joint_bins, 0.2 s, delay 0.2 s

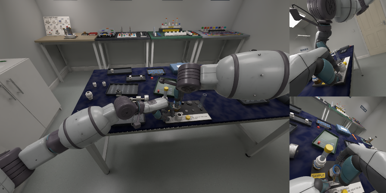R joints 134 51 -109 121 52 -83 102, 717 -199 70, 0 0 -100, 90 -43 0, 33, tips 21 31 153, 34 85 154, 9 85 154. L joints 79 35 -60 114 69 -33 -1, 639 -141 36, 5 -58 -81, -41 73 -54, 0, tips 22 -43 153, 24 -73 155, 9 -54 93. Torso joints 303. Base. Head -1 40. Camera 255 -2 502, 76 -2 -65, -2 -100 0

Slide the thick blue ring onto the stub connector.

128 129 128 128 128 128 127 41 128 128 128 128 128 128 128 128 128 128 128 128 128 128 128 128 43 128 128 128 128 128 128 128 128 128 128 128 128 128 128 128
